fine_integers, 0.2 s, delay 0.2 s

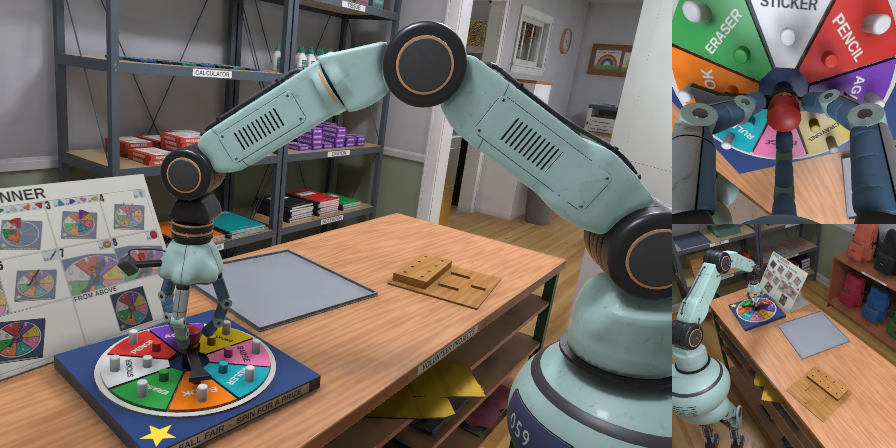R 565 -219 87, 0 -1 -100, -29 -96 1, 39, tips 0 -28 147, 23 13 146, -24 14 147. Base. Camera 570 582 502, -26 -93 -27, -97 24 10
56476,-21934,8709,31023,-4603,17,3865,0,-2756,14694,2339,1337,14609,-2362,1403,14665,0,0,0

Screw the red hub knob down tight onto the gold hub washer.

56466,-21932,8796,30069,8876,30,3877,0,-2759,14699,2353,1337,14604,-2374,1399,14673,2,-3,0
